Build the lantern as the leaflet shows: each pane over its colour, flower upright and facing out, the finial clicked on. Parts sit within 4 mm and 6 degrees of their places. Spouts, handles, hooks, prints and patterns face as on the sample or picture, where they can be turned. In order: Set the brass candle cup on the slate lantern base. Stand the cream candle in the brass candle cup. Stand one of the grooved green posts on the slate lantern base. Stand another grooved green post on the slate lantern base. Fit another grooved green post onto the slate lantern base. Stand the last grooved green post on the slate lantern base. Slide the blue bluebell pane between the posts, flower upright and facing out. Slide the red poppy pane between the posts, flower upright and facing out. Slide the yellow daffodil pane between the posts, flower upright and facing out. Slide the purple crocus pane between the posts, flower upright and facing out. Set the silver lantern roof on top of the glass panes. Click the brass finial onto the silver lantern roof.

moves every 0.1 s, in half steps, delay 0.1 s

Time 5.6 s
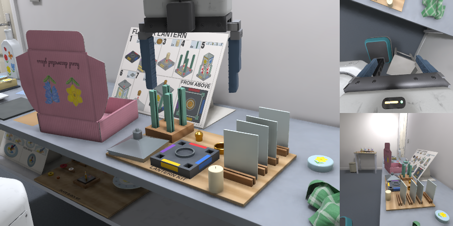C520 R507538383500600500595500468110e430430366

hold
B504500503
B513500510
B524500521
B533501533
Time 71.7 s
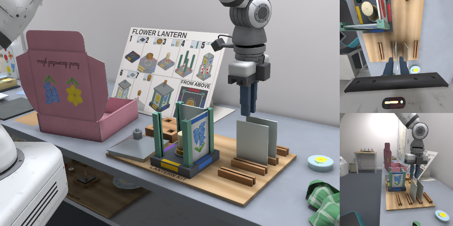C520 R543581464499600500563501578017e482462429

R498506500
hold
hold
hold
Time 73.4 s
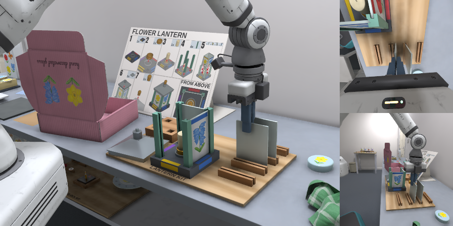C520 R543593464500600500563500578003e486468431

hold
R500482500
R500464498
R498446496500506500500
R492438492500514500500
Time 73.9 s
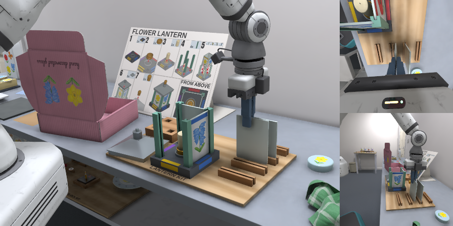C520 R543588464500600500563500578003e485466430

R482434480500538500500
R469436467500564500500
R461442461500582500500
R459448463500590500500
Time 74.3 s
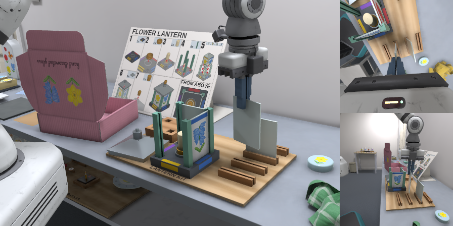C520 R539574459500600500586500551003e477456425

R457456467500594502500
R455460471500594502500
R456462479498594502500
R456464485498594500500
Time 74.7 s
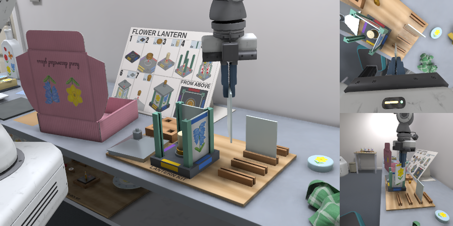C520 R529565452500600500599500485003e468446419

R456466491500594500500
R456468495500594500500
R456470501500594502500
R456470507500594502500
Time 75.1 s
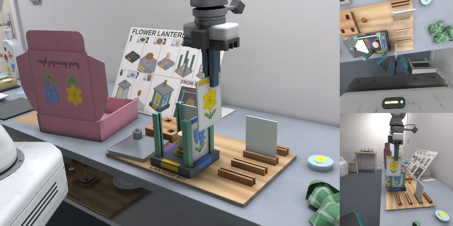C520 R520558451500600500566500425003e458440415

R454472511500596500500
R452474517500596500500
R455478525500594500500
R455482529500592502500
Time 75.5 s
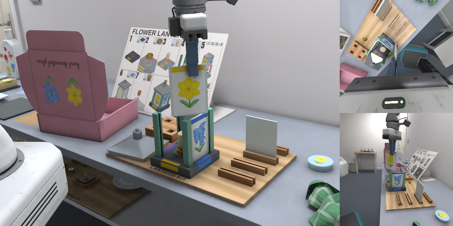C520 R510552454500600500502500400003e450436413

R457490531500588500500
R461498531500580500500
R473512527502558500500
R484520518502536500500
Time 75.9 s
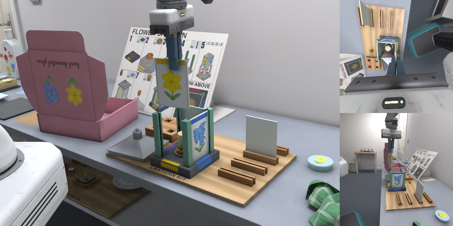C520 R501551460500600499445499417003e444434414

R492522508500518502500
R496518502
R500512500500500500500
R500506500
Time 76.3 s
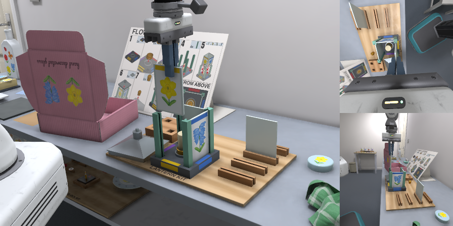C520 R500555462499600500435499424003e446435416

R500502500
hold
hold
R500506500
R500514500500502500500
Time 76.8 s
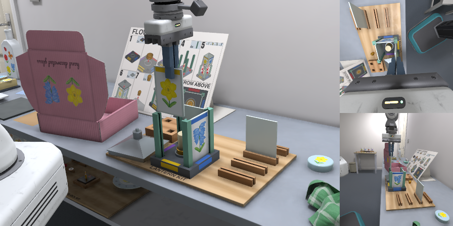C520 R500556462500600500436499423003e446436416

R500514500
R500508500
R500504500
hold
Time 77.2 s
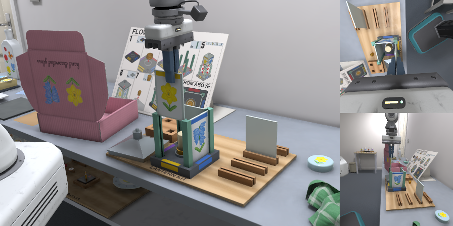C520 R500558462500600500435499424003e447436418

hold
hold
R500512498
R500530498
